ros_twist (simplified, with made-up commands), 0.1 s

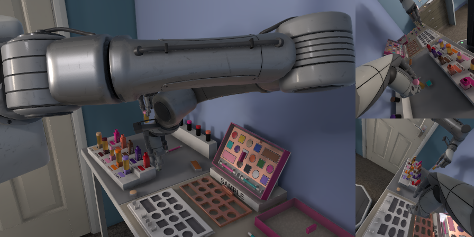R 404 -96 161, 0 0 -100, 37 93 0, 14, tips 15 30 134, 16 72 136, 7 47 80, -11 43 71. L 642 232 150, 2 1 -100, 16 99 1, 5, tips 16 -34 134, 17 -64 135, 7 -47 77, -11 -43 68. Camera -79 -683 614, 64 66 -39, 71 -71 -3

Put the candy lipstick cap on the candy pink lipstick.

right_twist: {linear: {x: -0.003, y: 0.002, z: 0.002}, angular: {x: 0.00, y: 0.00, z: 0.00}}
right_gripper: {position: 0.013}
right_thumb: {thumb_x: 0.000, thumb_y: 0.000, thumb_z: 0.000}
right_index: {index_x: 0.000, index_y: 0.000, index_z: 0.000}
right_middle: {middle_x: 0.000, middle_y: 0.000, middle_z: 0.000}
right_ring: {ring_x: 0.000, ring_y: 0.000, ring_z: 0.000}
left_twist: {linear: {x: -0.301, y: -0.028, z: 0.061}, angular: {x: 0.02, y: -0.05, z: -0.72}}
left_gripper: {position: 0.000}
left_thumb: {thumb_x: 0.000, thumb_y: 0.000, thumb_z: 0.000}
left_index: {index_x: 0.000, index_y: 0.000, index_z: 0.000}
left_middle: {middle_x: 0.001, middle_y: -0.001, middle_z: -0.015}
left_ring: {ring_x: 0.000, ring_y: 0.004, ring_z: -0.010}
